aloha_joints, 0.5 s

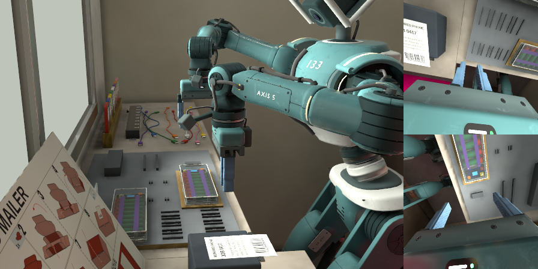R joints 111 37 -100 116 -73 86 -13, 379 -113 153, 0 0 -100, 100 0 0, 98. L joints 100 70 -90 122 97 -96 52, 370 292 133, 0 0 -100, 0 -100 0, 24. Torso joints 362. Base. Camera 517 1170 485, -10 -96 -27, -99 11 0
[1.737, 1.228, -1.570, 2.131, 1.700, -1.676, 0.911, 0.22, 1.944, 0.649, -1.742, 2.030, -1.282, 1.494, -0.223, 0.89, 0.362, 0.000, 0.000, 0.000]

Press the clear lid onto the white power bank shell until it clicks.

done
